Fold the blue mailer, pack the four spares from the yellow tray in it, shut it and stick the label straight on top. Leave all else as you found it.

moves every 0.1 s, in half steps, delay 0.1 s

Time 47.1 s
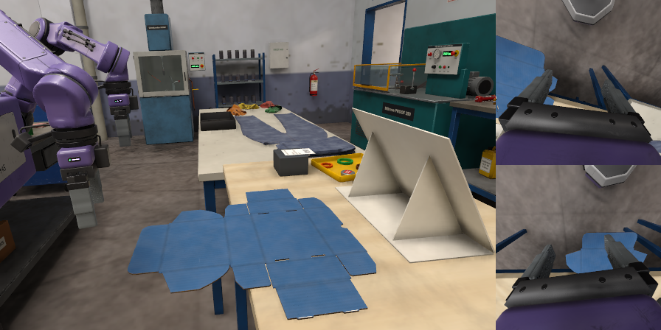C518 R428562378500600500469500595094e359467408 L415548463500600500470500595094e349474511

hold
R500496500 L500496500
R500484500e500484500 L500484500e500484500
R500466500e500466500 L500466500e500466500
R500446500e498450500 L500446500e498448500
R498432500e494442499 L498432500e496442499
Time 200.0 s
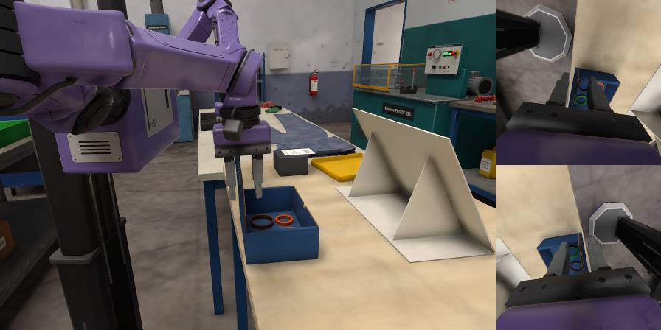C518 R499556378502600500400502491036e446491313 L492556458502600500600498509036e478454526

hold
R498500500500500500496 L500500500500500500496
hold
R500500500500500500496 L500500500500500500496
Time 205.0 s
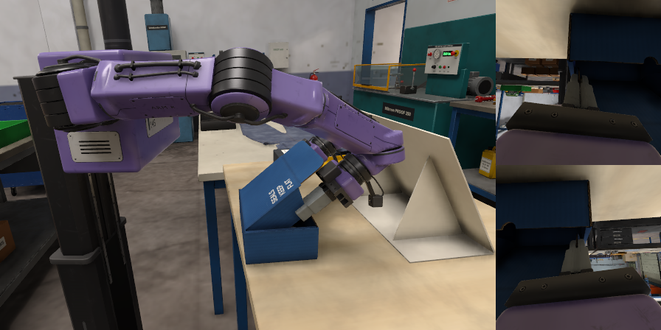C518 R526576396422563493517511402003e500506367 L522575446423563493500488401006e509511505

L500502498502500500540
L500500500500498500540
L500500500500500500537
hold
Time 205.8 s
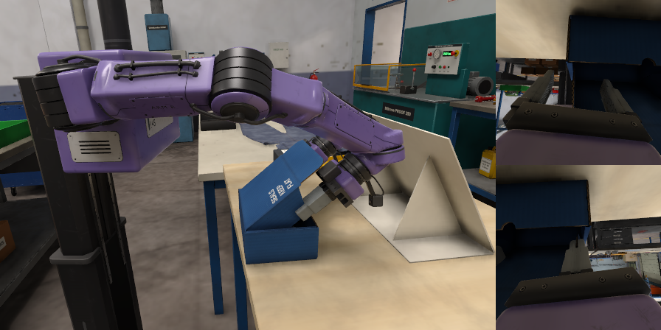C518 R526576396423563493517510402003e500506367 L524576446425565493501491400088e509511504

L542484618515488473500e488456604
L521462645513490465500
L516432638511492453500
L523390591509496435500
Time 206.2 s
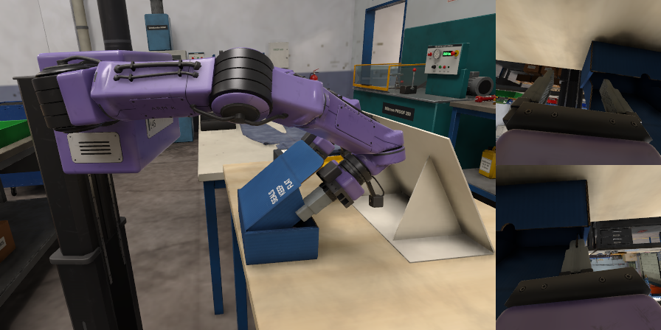C518 R526576396423563493518510402003e500506367 L532572463437578494508499400088e506501523

L528356539508500419500e435386601
L531342483506504407500e436392568
L529350443501506402500e447408539
L517392394493512405500e470432504
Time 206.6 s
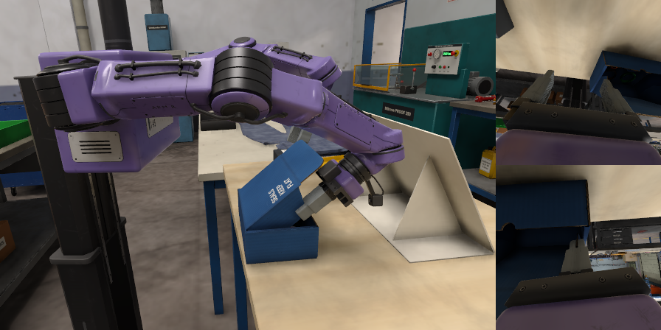C518 R526576396423563493518510402003e500506367 L536551470476597497508499400088e496484536

L505436352485520413500e494456473
L493470322480526420500e513472444
L490486308477530425500e523480424
L496502311476528429500e531492410
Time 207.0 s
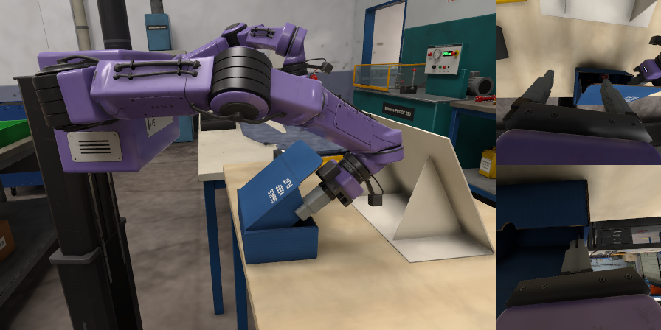C518 R526575396423563493518510402003e500506367 L537540448524597490496491401088e496478530

L506518329477526437500e534506405
L523542381483520456500
L536558436491512475500
L534550479
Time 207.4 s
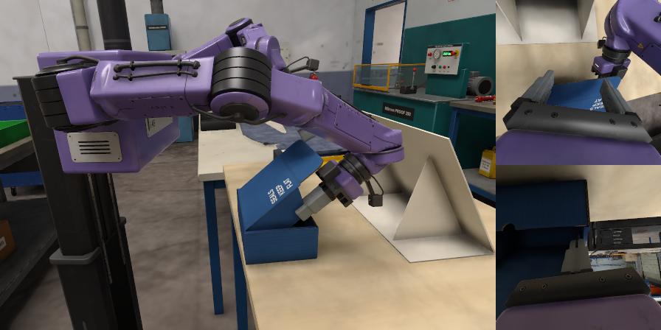C518 R526575396423563493518510402003e500506367 L538543423550583475479484404088e501479517

L522534498
hold
hold
hold
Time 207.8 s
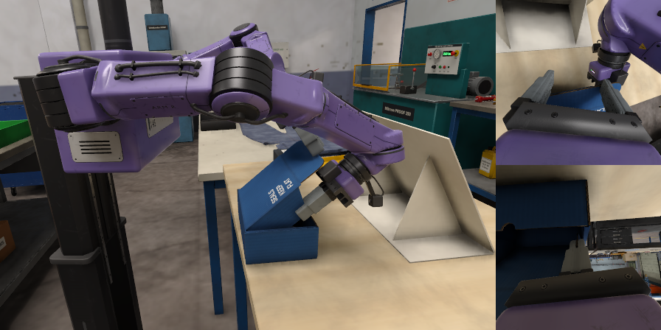C518 R526576396423563493518510402003e500506367 L542548422552581474477484404088e502482516

hold
hold
hold
hold
hold
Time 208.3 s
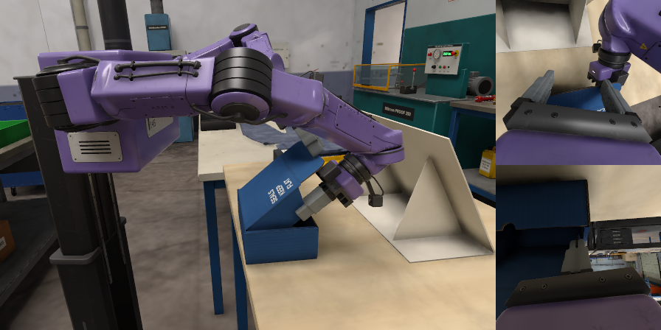C518 R526576396423563493518510402003e500506367 L542548421552581474477484404088e502482516

R500500500502500500540
R500500500502500500540
R500500500500500500540
R500500500500500500540
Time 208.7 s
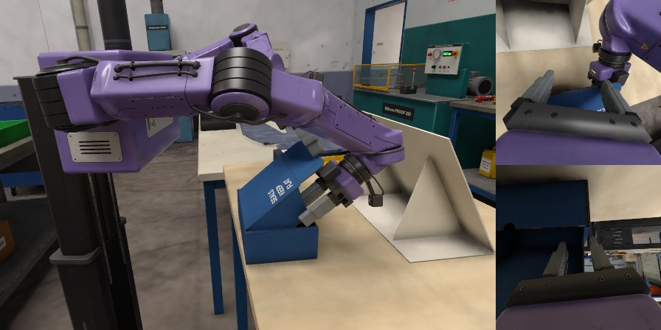C518 R526576396423563493518511402044e500506367 L542548421552581474477484404088e502482516

R500500500500500500540
R500500500500500500513
hold
hold
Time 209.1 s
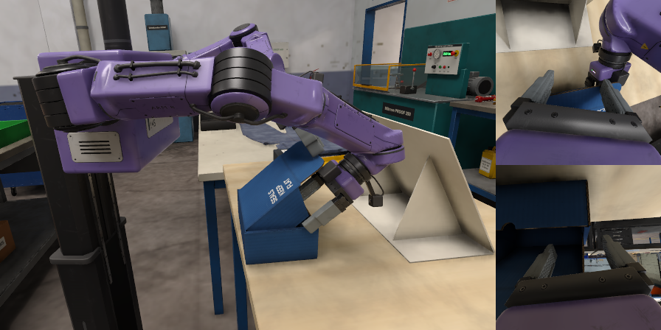C518 R526576396423563493518511402088e500506367 L542548421552581474477484404088e502482516

R519498502496504493500
R552498504492510479500
R573494475488514470500
R570490421490512469500e493494465
R548488372492510469500e476476413
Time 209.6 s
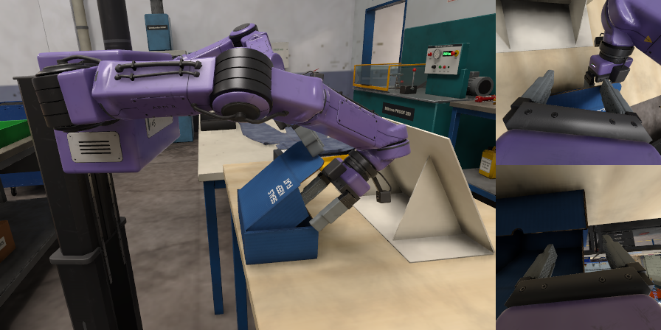C518 R533575395429570494513505401088e500506368 L542548422552581474477484404088e502482516

R520486349496508462500e451458361
R491486365500506449500
R467486407505504434500
R450486445507502425500
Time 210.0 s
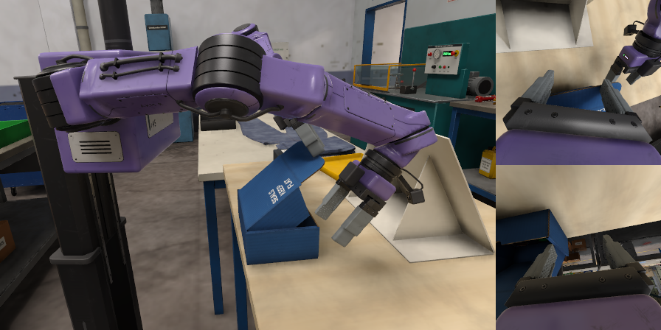C518 R536573373445584495509500400088e490498344 L542548421552581474477484404088e502482516

R416484476507500433500 L498500502
R377484496505498452500e351494369
R345490519502498471500e363510397 L507514503499500504500
R333496540503498483500e383520424 L517532505498498509500
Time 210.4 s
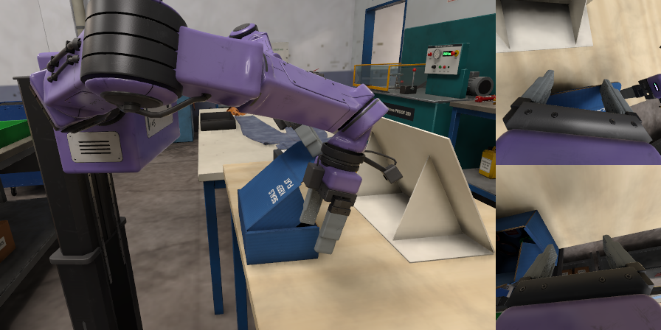C518 R523571368478597498509500400088e466495321 L542548421552581474477484404088e502482516

R336502568e421516455 L526548507498498513500
R347508592502500498500e463506481 L530556508499498516500
R374512621500500498500e523488514 L532558506499500516500
R403516644499500494500e577472548 L530558506499500516500
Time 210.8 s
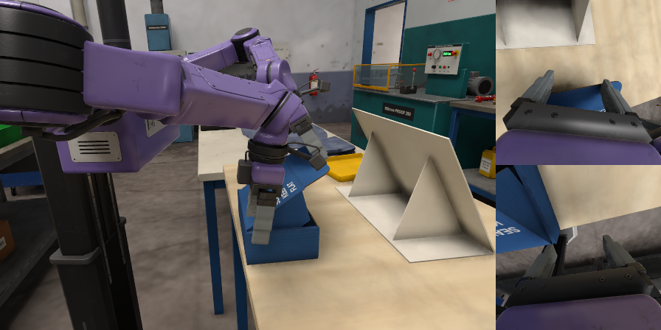C518 R498571379485599499509500400088e457497315 L545555422546584473479481404088e504487516

R439516663500500488500e621460584 L527560505497500517500
R466518674501500484500e641456614 L524560505498500519500
R489548657504500479500e638486625 L515546503499500515500
R499586627505500474500e618518619 L504530501500500510500
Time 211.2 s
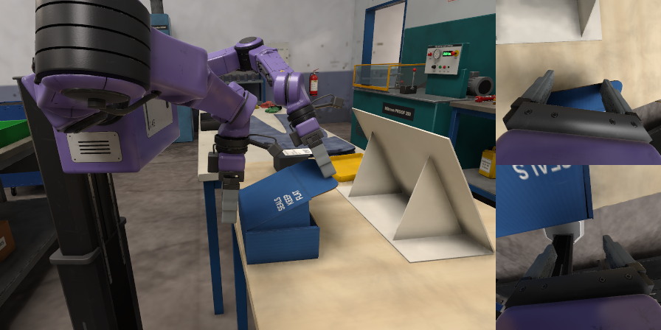C518 R489573404492600498509499400088e477490330 L550564423538588472481478404088e506494515

R510592582505500466500e582536583 L496520501498500523500
R519572543506500460500 L491520498496500542500
R520538516505500464500 L487524496494500560500e510552488
L483526495494500571500
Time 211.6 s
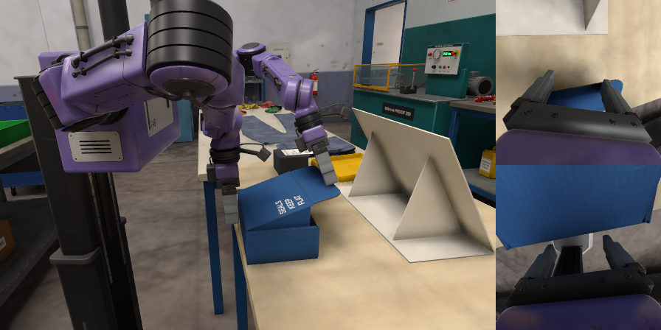C518 R490585417510599501509500400088e487495341 L549568423525593472484475404088e507498514

L477526497493500575500
L468526494493500575500
L460524494492500569500
L451522491494500560500
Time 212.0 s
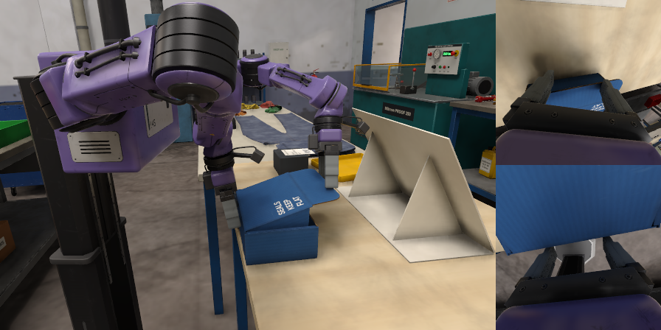C518 R490587418516599502510500401088e487495341 L547571423487594468495467406088e508507508

L447520490495498548500
L447516492498498533500
L448516494
L451516498e498510519
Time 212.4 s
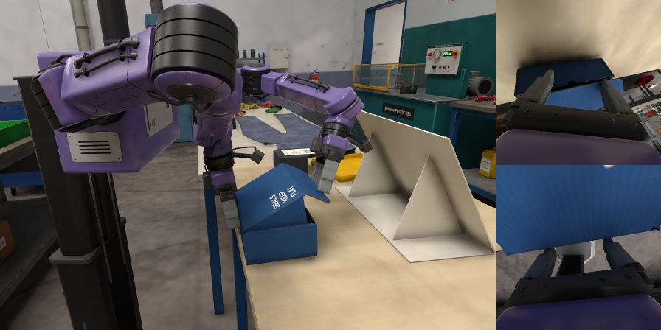C518 R491587418516599502511500401088e487495341 L540574421464586464504463407088e509512506

L461514498e499508515
Le499504506
hold
hold
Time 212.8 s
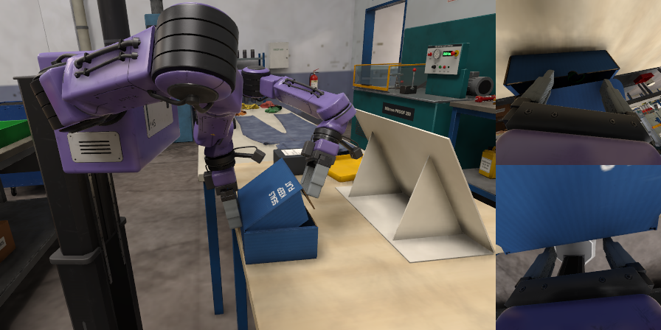C518 R491586418517599502509500400088e488495341 L535576421463586465506464407088e508513508

hold
hold
R502502502 L504500499510522500500
L508494500520538500500
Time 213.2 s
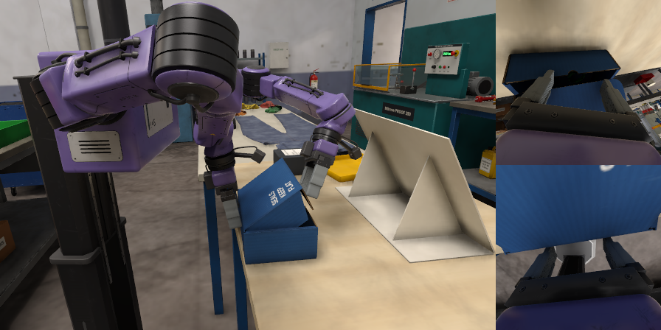C518 R491586418517599502509500400088e488495341 L535576421462586466505465406088e508513507

L507486503542528496500
L497478505560502486500
L489472506571476479500
L483470507569460476500
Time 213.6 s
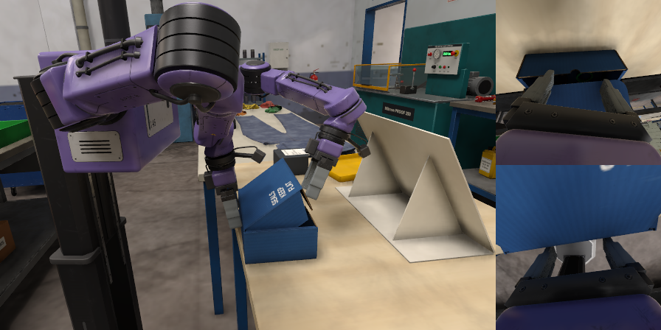C518 R491587418517599502509500400088e488495342 L535573422464593492497490401088e508506494

L485474507545460479500e489446478
L491480506510466480500e500460531
L493478504465490480500e509482604
L488470500429514482500
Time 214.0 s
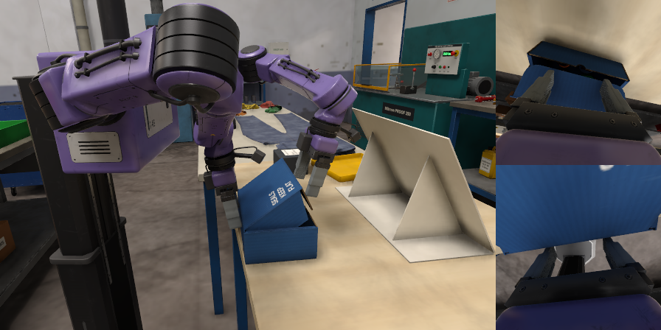C518 R491587417517599502509500400088e488495342 L534569422475597499515503401088e507498495

L482462502407538484500
L476462503407550486500
L470474502436544476500
L465492497469530468500
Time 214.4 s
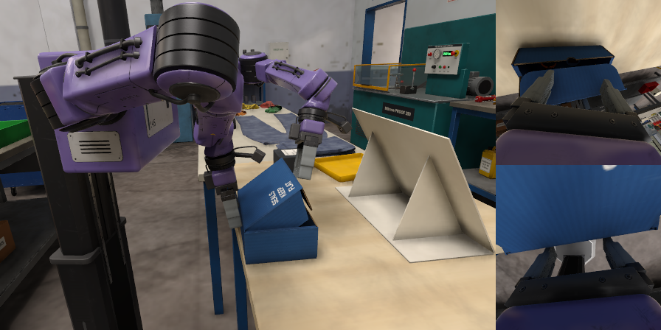C518 R491587418517599502509500400088e488495342 L531564423478589460492458410088e507504520

L460504492492514469500e491496535
L460512492e495498517
L471522496
L484534499
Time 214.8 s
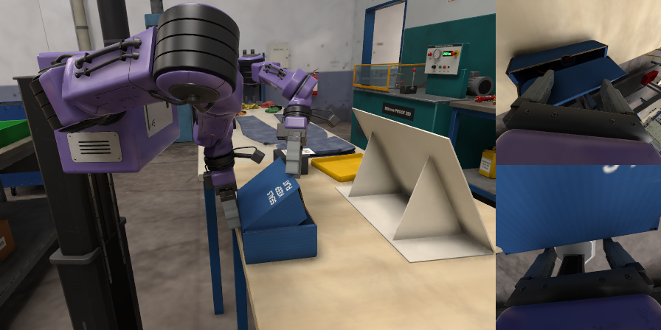C518 R490587418516599502509500400088e488495342 L526563422489590457481456412088e505504525

L500546500
L510550500
L516552501
L523548502504502501500
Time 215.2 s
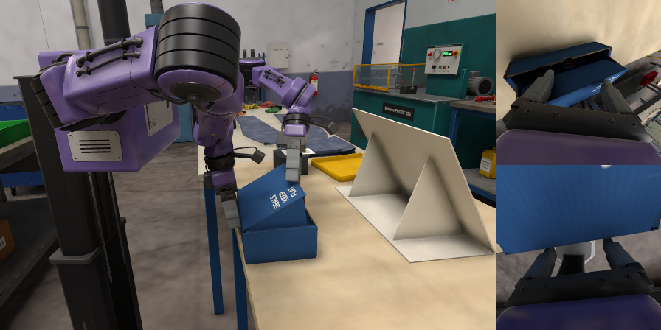C518 R491587418516599502509500400088e488495342 L528570422489589457481455413088e506507524

L529540502505502495500
L535534503505502487500
L533536503505500476500
L525542503506500468500e504502497
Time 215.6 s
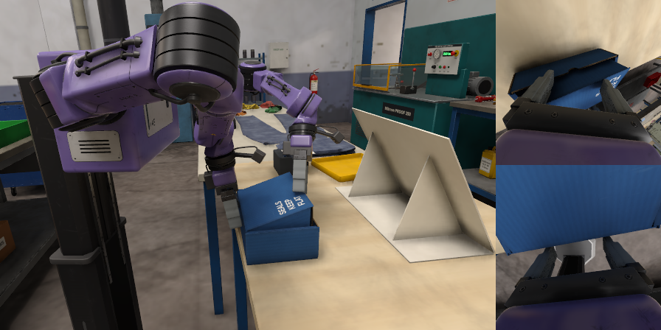C518 R492587418517599502509500400088e488495342 L533575423493590458478458412088e506509522

Re500502498 L511548502505500466500e500506500
L502556500504500471500
L498564498502500481500
L498568498
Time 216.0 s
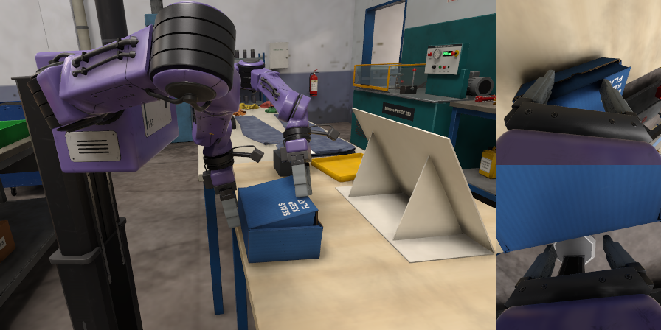C518 R490586418518598501509500400088e488495342 L534577423510592461471465411086e506507522

L510504498500500502500
hold
hold
hold
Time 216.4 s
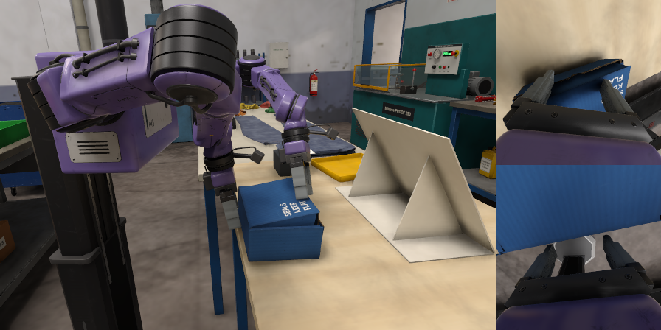C518 R492587418517599501509500400088e488496342 L535577423510593463471467410088e507505521

hold
hold
hold
hold
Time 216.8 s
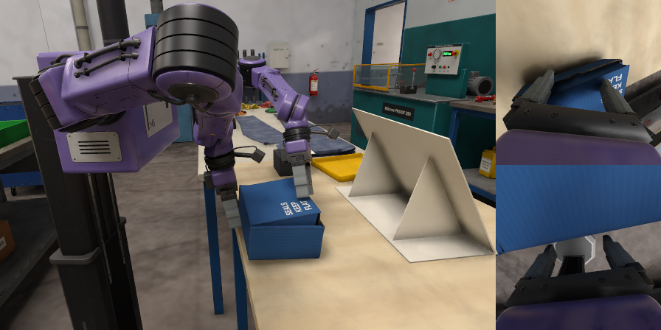C518 R491586418517598501509500400088e488495342 L535577423510592462472466410088e506506522

hold
hold
L500504500
hold
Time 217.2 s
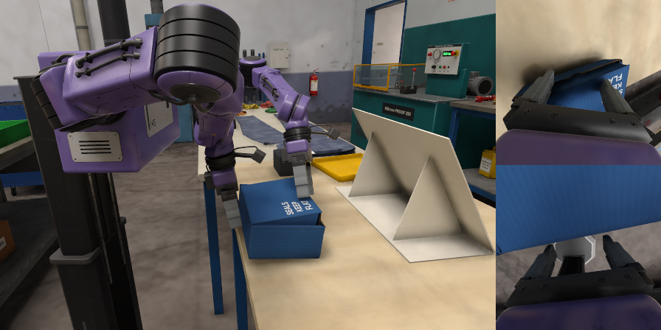C518 R491587418517598501509500400088e488495342 L535577423509592462472466410088e506506522

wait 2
L498504498
L494504499
L489504498e499510506
L489504498498502500500e498510509
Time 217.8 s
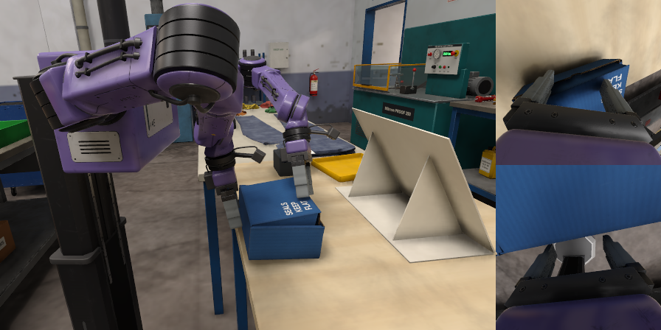C518 R491587418517598501509500400088e488495342 L535577423509592462472466410088e506505522

L490504500492506502500
L490502502487512505500
L490504502489522504500
L490506502493528504500
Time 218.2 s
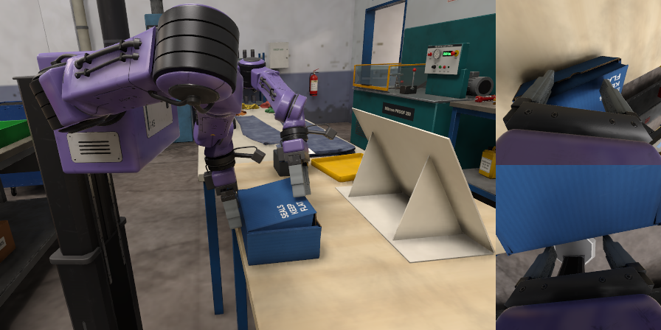C518 R491587418517598501509500400088e488495342 L533576423507591458469462413088e506508525

L492508500496524501500
hold
hold
hold
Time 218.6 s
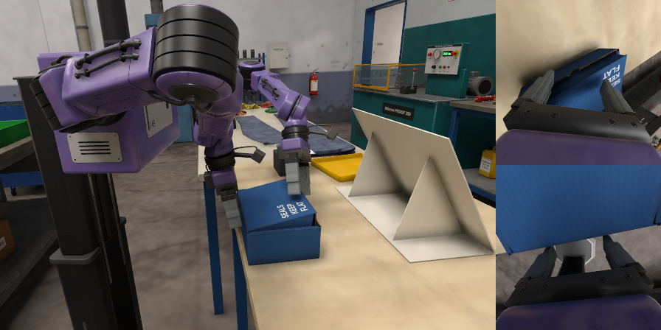C518 R491587418517598501509500400088e488495342 L531576423502590456459461418088e505509525

hold
L510506500
L521504502
L529508502
L529516502
